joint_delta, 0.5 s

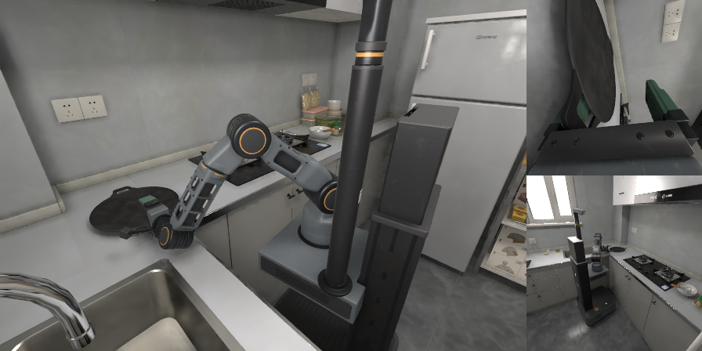R joints -55 44 103 70 -72 59, 505 346 49, 99 -15 -8, 7 -2 100, 90. Torso joints 369. Base. Camera -211 661 512, 55 -71 -44, -79 -61 -1

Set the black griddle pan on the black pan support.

R503507501488493514439 B500500500
